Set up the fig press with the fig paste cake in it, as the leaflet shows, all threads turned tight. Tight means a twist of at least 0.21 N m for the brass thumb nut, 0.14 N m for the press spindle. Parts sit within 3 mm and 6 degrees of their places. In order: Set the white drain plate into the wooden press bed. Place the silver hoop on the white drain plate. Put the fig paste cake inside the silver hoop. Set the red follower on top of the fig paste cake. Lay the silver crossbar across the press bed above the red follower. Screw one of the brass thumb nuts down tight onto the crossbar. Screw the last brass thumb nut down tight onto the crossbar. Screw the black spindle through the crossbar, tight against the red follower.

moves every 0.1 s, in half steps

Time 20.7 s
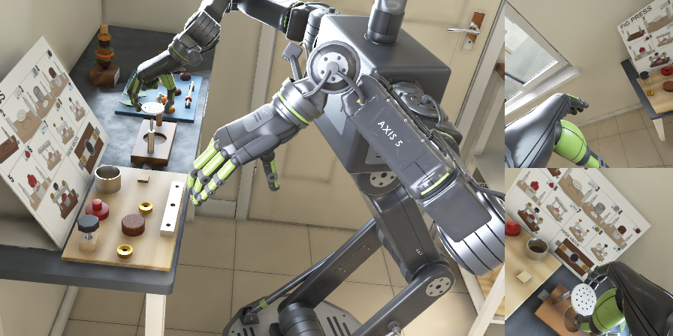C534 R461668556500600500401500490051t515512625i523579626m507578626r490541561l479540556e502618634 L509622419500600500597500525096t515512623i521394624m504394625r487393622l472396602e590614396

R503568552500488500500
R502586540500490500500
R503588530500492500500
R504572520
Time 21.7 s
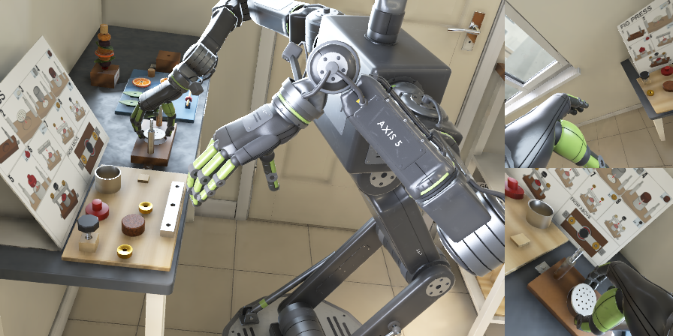C534 R462692567500600500402500481051t515512625i523579626m507578626r490541561l479540556e511627642 L509622419500600500597500525096t515512623i521394624m504394625r487393622l472396602e590614396

R500498498
hold
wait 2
R502500502
R504502504
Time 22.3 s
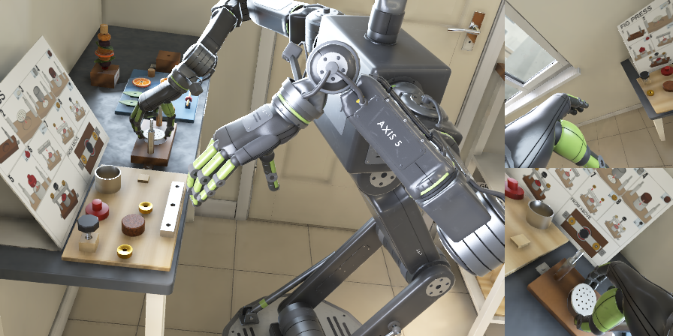C534 R461693566500600500402500481051t515512625i523579626m507578626r490541561l479540556e511627642 L509622419500600500597500525096t515512623i521394624m504394625r487393622l472396602e590614396

R505504506
R502502504
hold
hold
hold
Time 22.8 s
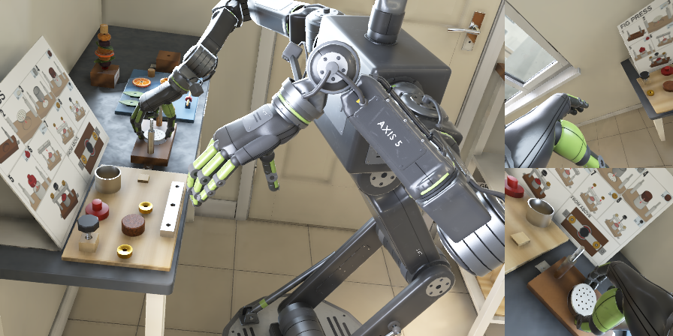C534 R462693567500600500402500481051t515512625i523579626m507578626r490541561l479540556e511627642 L509622419500600500597500525096t515512623i521394624m504394625r487393622l472396602e590614396

R502500502
hold
hold
Rt501502500i500499500m500499500
Rt500499500i500499500m500499500
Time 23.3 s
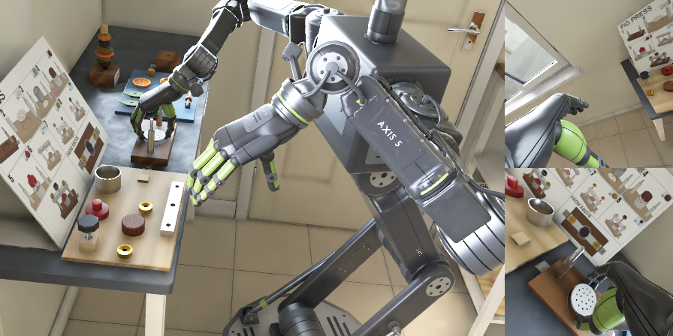C534 R462693567500600500402500481052t515512625i523579626m507578626r490541561l479540556e511627642 L509622419500600500597500525096t515512623i521394624m504394625r487393622l472396602e590614396

Rt500498500i500502500m500502500
Rt500496500i500505500m500505500
R502500502t500492500i500510500m500512500r500500501l500500501
Rt500494500i500510500m500513500r500500502l500500502
